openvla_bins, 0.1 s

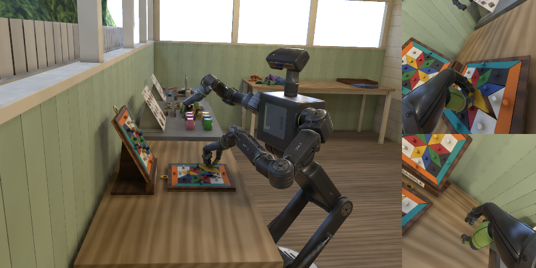R -57 -85 1924, -3 97 26, -100 -1 -8, 31, tips 15 24 124, 23 70 125, 7 70 125, -10 40 66, -22 39 60. L 43 140 1668, -20 92 33, 76 36 -54, 6, tips 15 -34 124, 24 -55 125, 6 -55 125, -10 -43 56, -22 -42 51. Base. Camera 666, 3 -96 -27

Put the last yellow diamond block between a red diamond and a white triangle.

128 128 128 128 128 128 82 128 128 128 128 128 128 128 128 128 128 128 128 128 128 128 128 131 129 128 128 128 0 128 128 128 128 128 128 128 128 128 128 128 128 128 128 128 128 128 128
